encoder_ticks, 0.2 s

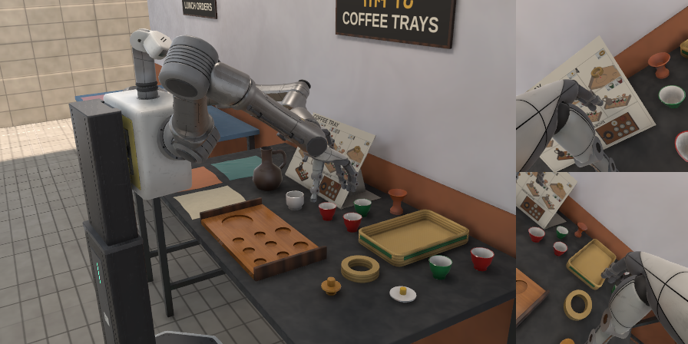R joints 43 143 -77 130 -49 17 160, 350 -492 280, 0 0 -100, 100 0 0, 104, tips 9 -10 133, 25 112 135, 7 113 135, -11 113 131. L joints 82 25 -63 84 -131 87 -108, 658 -77 200, 0 0 -100, -100 0 0, 104, tips 9 10 133, 26 -112 135, 6 -113 135, -11 -43 74. Torso joints 725. Base. Camera -488 -1458 828, 50 79 -36, 84 -55 -4
2532,3678,1173,3529,1488,2237,3865,104,9,-10,133,25,112,135,7,113,135,-11,113,131,2983,2329,1328,3003,552,3034,821,104,9,10,133,26,-112,135,6,-113,135,-11,-43,74,725,0,0,2048

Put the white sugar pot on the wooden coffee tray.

2532,3678,1173,3529,1489,2237,3865,104,9,-10,133,25,112,135,7,113,135,-11,113,131,2982,2329,1327,3005,551,3035,823,103,10,6,134,26,-110,136,6,-111,135,-11,-43,72,725,0,0,2048
